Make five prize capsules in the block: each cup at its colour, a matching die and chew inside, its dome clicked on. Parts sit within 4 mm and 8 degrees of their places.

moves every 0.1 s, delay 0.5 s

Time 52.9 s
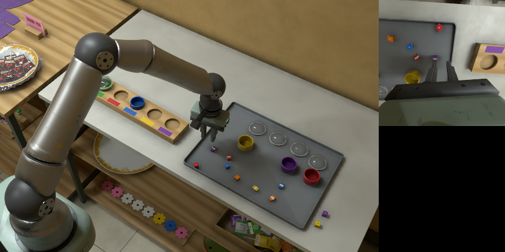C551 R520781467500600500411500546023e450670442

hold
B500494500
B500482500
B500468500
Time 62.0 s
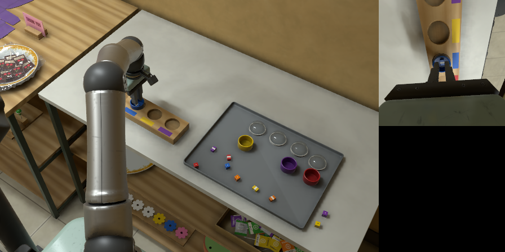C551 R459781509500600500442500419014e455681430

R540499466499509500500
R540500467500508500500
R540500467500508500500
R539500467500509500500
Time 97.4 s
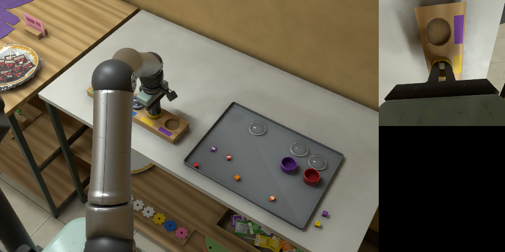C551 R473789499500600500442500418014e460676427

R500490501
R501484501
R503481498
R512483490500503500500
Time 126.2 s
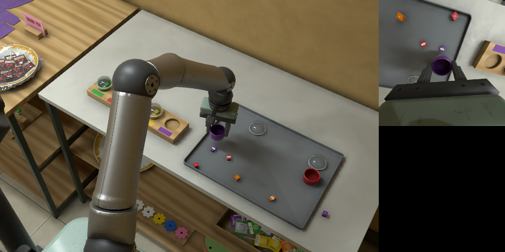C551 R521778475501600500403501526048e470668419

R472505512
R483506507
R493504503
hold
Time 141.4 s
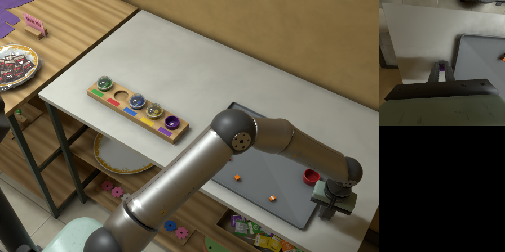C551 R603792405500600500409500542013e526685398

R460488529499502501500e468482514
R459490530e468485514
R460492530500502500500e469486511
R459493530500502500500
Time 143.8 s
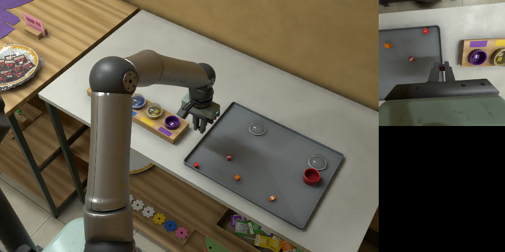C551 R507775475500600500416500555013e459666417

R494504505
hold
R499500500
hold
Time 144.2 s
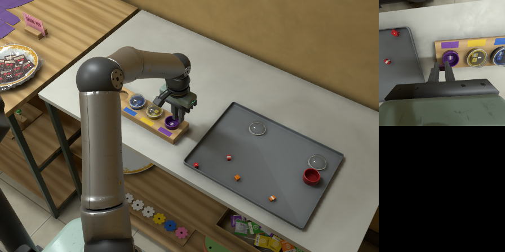C551 R493777485500600500418500557013e454669420

R500502500500501500500
R501509501
R502517502
R502517501
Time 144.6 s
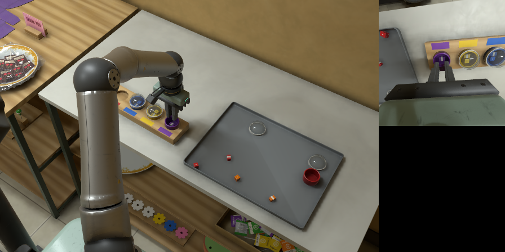C551 R489779488500600500418500557013e452671422

R501513500
R499507497
R497504495e495500499
R498501498
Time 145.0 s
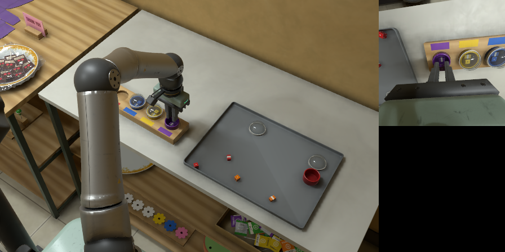C551 R489781489500600500419500558013e452672423

R501501501500500500510
R502501502500500500503
hold
hold
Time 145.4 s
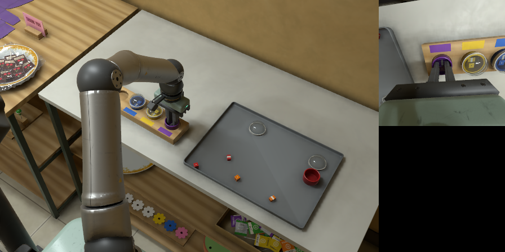C551 R489786488500600500419500558013e452674425

hold
hold
hold
R500496500
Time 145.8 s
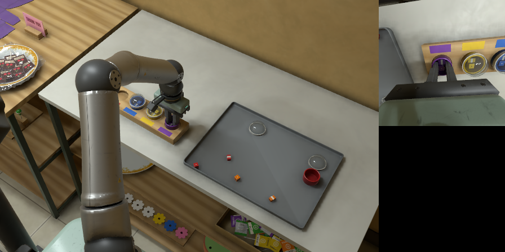C551 R489787488500600500419500558016e452675425

R500492500
R500487500
R502484499
R514485495
R528489491
R541493488
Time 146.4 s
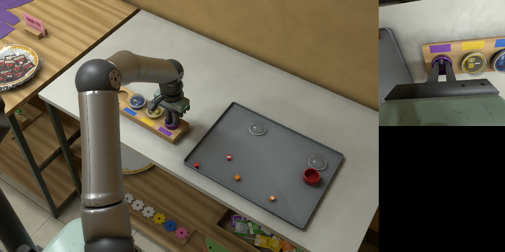C551 R489785488500600500419500558016e452674424

R547495486
R549497485
R549498485500500500540e524503502
R550499485500500500540
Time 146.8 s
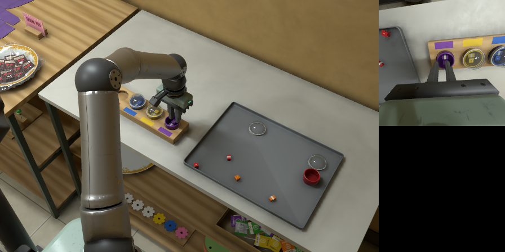C551 R495779486500600500419500558016e455671422

R550499485500500500540
R549499485500500500518
R549500485
R550501485
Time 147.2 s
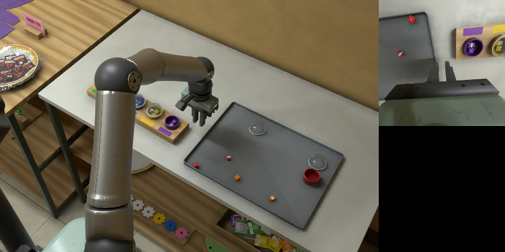C551 R514777481500600500419500558016e464670421

R550501485
R549501485e528514501
R549501485
R549502485
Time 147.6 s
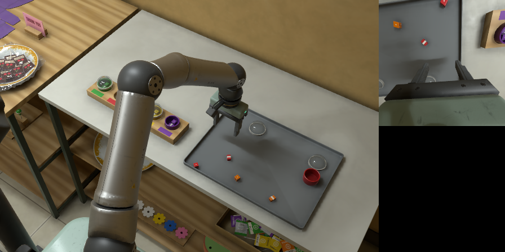C551 R538777473500600500418500558067e479674422

R550503484
R549503485
R549503485
R549504485
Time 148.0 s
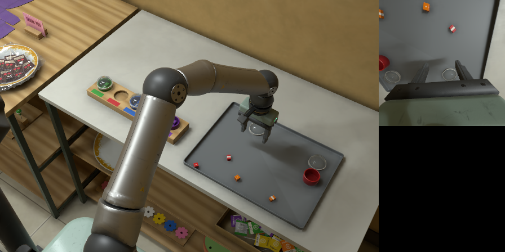C551 R560777467500600500418500558067e493680422

R549505485
R544506487
R538506488
R528507492
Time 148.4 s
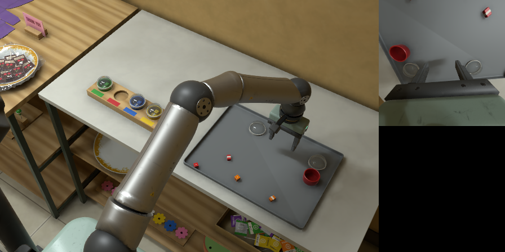C551 R580778461500600500418500558067e504686420

R517507495
R507505498
hold
R501500500
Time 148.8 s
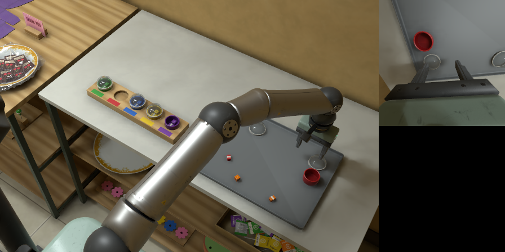C551 R602781454500600500418500558067e523702414

hold
hold
R500509500
R500517500
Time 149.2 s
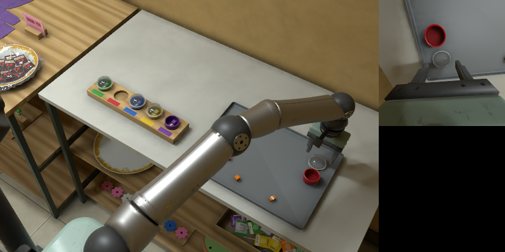C551 R606783453500600500418500558067e527707412

R500521500
R500519500
R499514500
R500507500
R500503501
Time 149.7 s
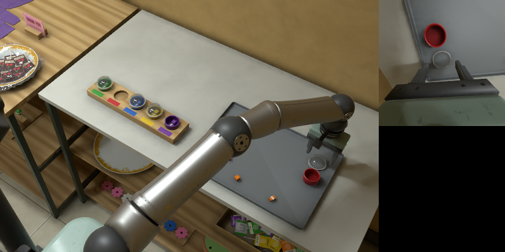C551 R606787453500600500418500558067e528709412

hold
hold
R500500500500500500480
hold
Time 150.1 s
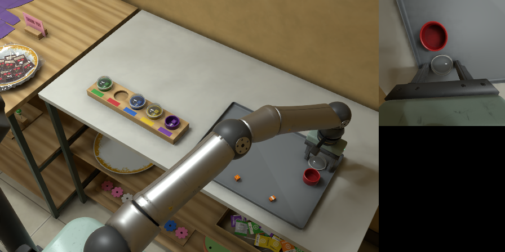C551 R606793453500600500418500558067e528711413

hold
hold
hold
R500500500500500500493
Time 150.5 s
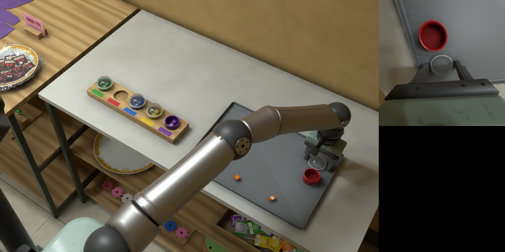C551 R606793453500600500418500558054e528712413

R500500500500500500504
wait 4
R500494500
R497488500e494492503
R485485504
R472486509
R461488512
R454490514
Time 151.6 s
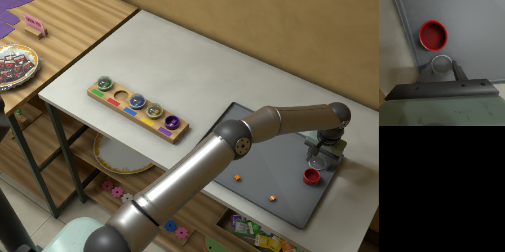C551 R607793453500600500418500558051e529712413

R451491515
R451492515
R451494515e463477509
R450494515
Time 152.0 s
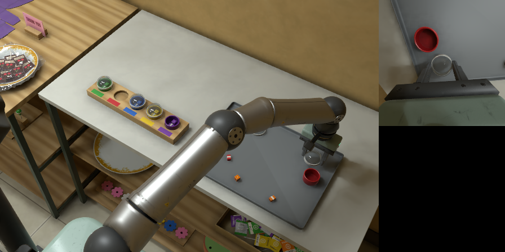C551 R600788455500600500418500558051e522703416

R451494515
R451495515
R451496516
R450495516
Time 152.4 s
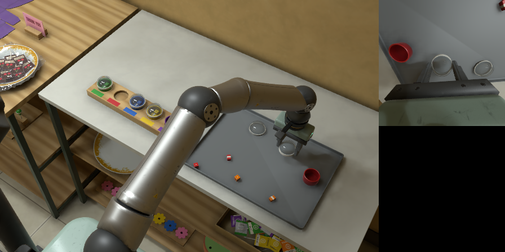C551 R577783462500600500419500558051e502687421

R450496515
R451496515e467490502
R451497515
R450497515
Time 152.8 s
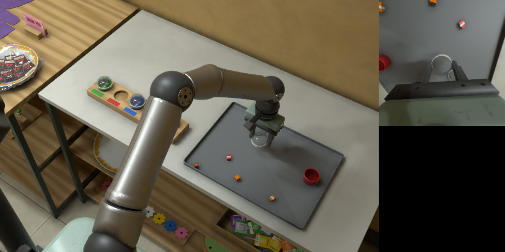C551 R555781468500600500419500558051e488678423

R451498515
R451498516
R451499515
R451499515
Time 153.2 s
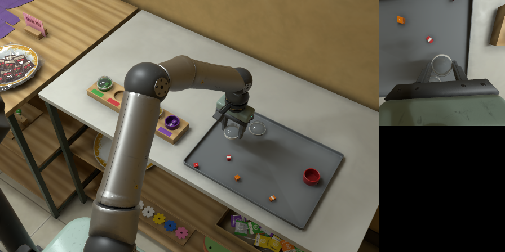C551 R533779475500600500419500558051e474673423

R455500514
R461502512e477503501
R472505509
R482506505
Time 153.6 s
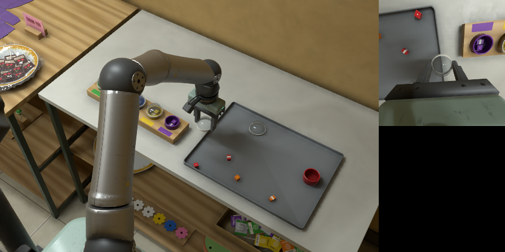C551 R514779481500600500419500558051e465671422

R492503502
R497501501
hold
R501500500500500500504
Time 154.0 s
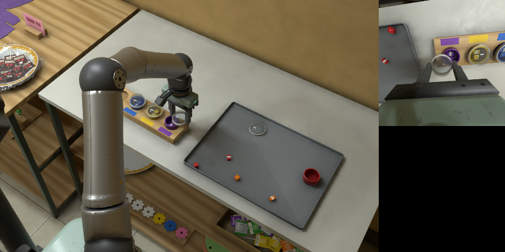C551 R492779487500600500418500558051e452672422

hold
hold
R500505500500500500504
R500509501
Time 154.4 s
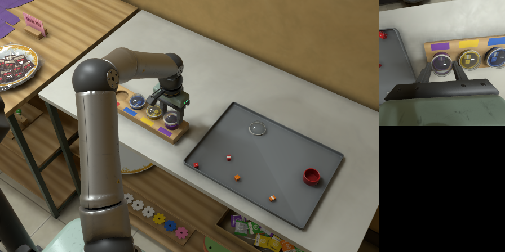C551 R489780488500600500418500558053e451672423

R500510501
R500508500
R500507500
R500508500
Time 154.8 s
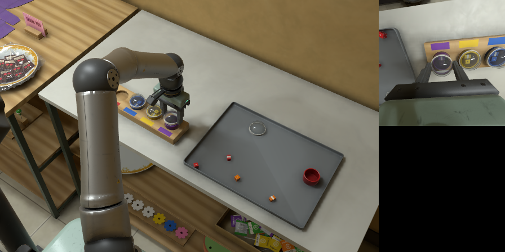C551 R489780488500600500419500558054e451672423

R500508500
R500509500
R500509500
hold
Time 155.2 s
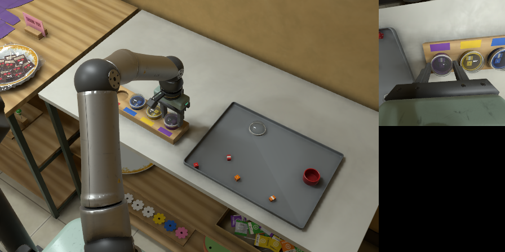C551 R489784489500600500419500558054e452674424

hold
R500502500
R500496500
R500495500
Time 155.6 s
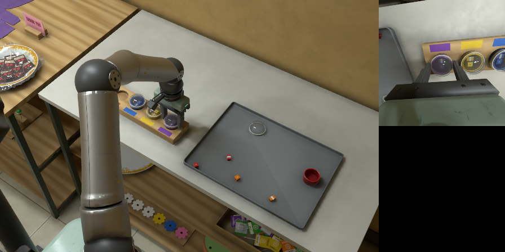C551 R489785489500600500419500558054e452674425

hold
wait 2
R500502500
R500505500500500500510
R500504500
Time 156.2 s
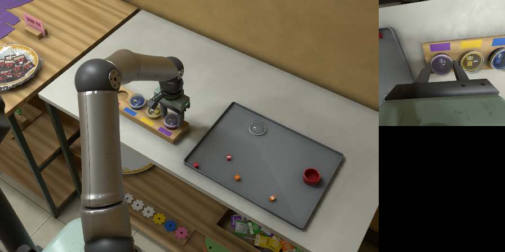C551 R489783489500600500419500558054e452674424

hold
hold
hold
hold
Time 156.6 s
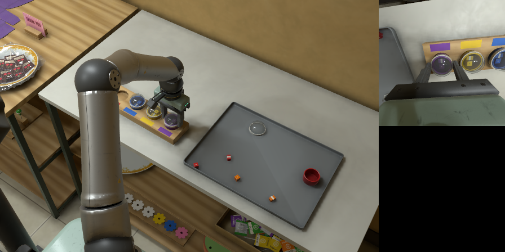C551 R489784489500600500418500558054e452674424

R500493500
R500484500
R501473499
R504465499
R510458496
R516456492e503483484
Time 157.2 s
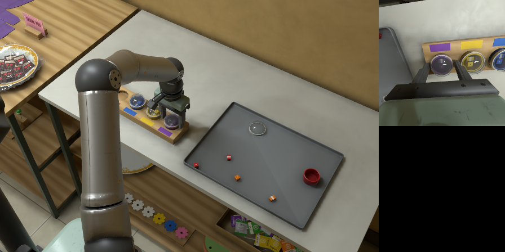C551 R489784489500600500419500558064e452674424

R525460488
R532467485500500500497
R540475482
R543483480
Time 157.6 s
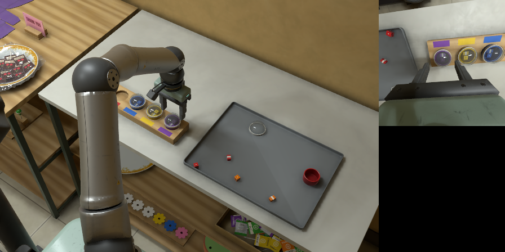C551 R491769488500600500418500558064e453667418

R545491479
R546496478
R546501478
R546505478e520505503
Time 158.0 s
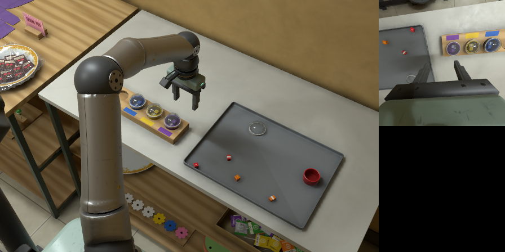C551 R503755482500600501419500558061e456662413

R546508478
R545509479
R545512479
R544514479
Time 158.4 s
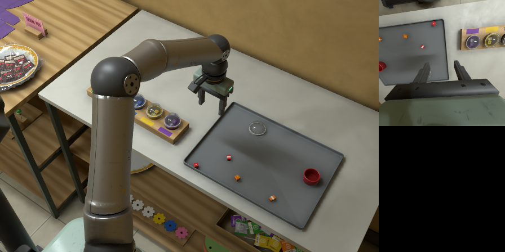C551 R525751472500600500418500558061e468660410

R544515479
R544516479
R544518480
R543519480e529519505
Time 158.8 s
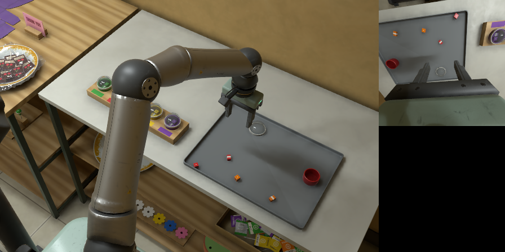C551 R545756462500600500418500558061e478663412

R542520480
R542521480
R542522480
R540523481
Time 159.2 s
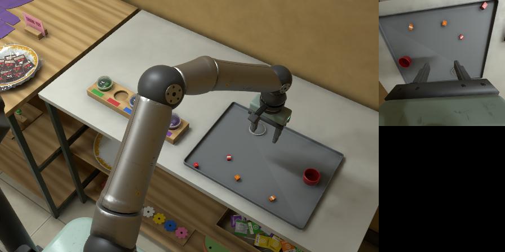C551 R562762454500600500418500558061e488668413

R536522483
R531521485
R522518490
R513513494
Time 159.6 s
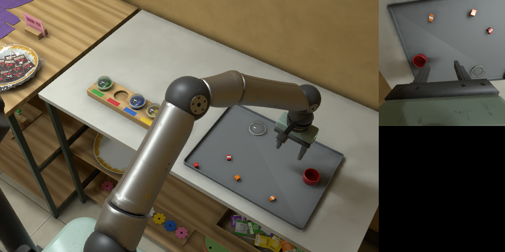C551 R581771445500600500418500558061e502676414

R506506498
hold
R500500500
hold
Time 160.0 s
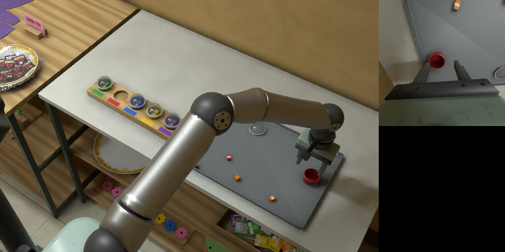C551 R597781438500600500419500558061e517689411

R500501500
R500506500
R500511500
R500513500
R500512500
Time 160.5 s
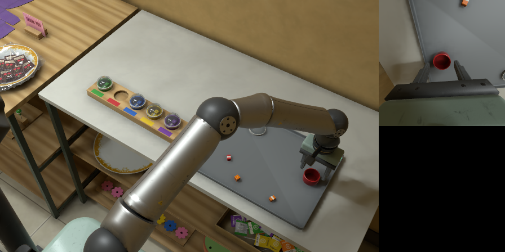C551 R598783438500600500418500558061e519690411

R499509499
R500506499
R500502500
hold
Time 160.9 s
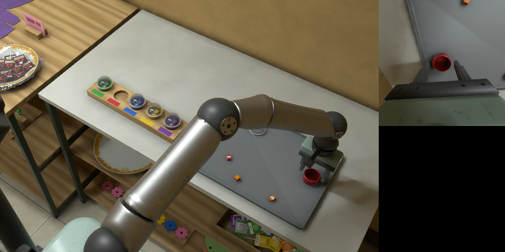C551 R598786438500600500418500558061e519691412

R500499500500500500479
hold
R500500500
hold
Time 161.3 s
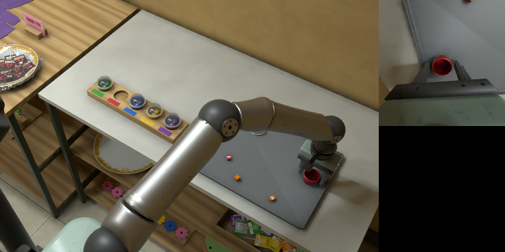C551 R598790437500600500419500558061e520693412

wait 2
R500494500500500500504e497499503
R498488501
R488483507
R476481513
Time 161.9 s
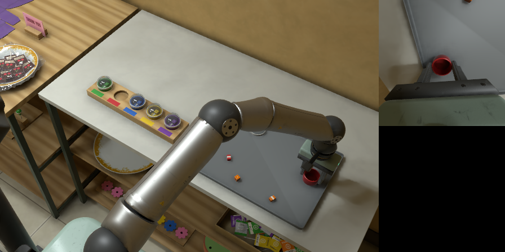C551 R598790437500600500419500558049e520693412

R465479519
R459479522
R457480524
R456481524
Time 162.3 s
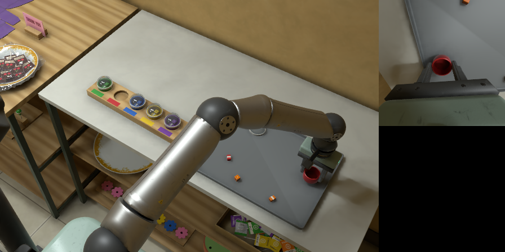C551 R597786438500600500419500558049e519692413

R456482523
R456483524e466485504
R455484524
R455484525
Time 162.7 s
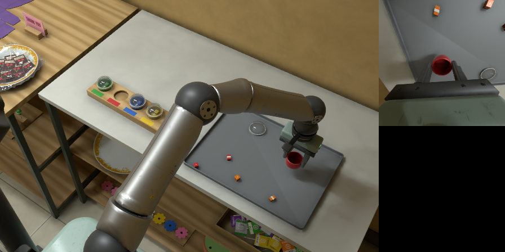C551 R582777446500600501419500558049e507682415

R456484524
R455486524
R455486524
R455487524e472494501
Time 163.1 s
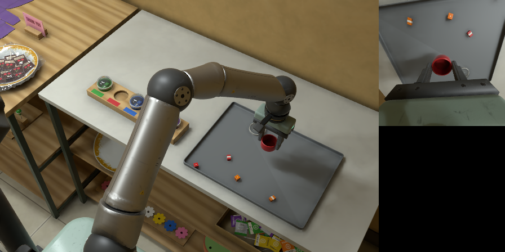C551 R562769457500600500419500558049e492673416

R455488525
R454488525
R455489524
R454490525
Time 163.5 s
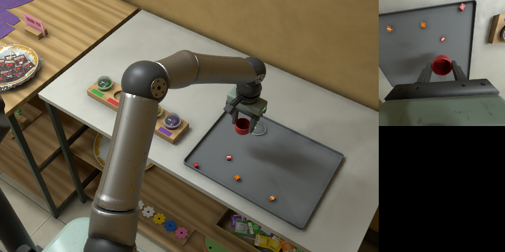C551 R540762469500600500419500558049e476666415

R453491526
R454492525
R454494525e478505506
R454494525e478508507
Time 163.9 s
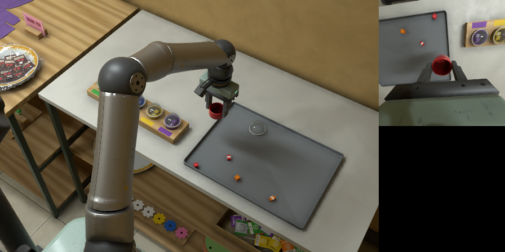C551 R522757478500600500419500558049e467665415

R453496526e480509507
R454498525
R453500525
R453503525
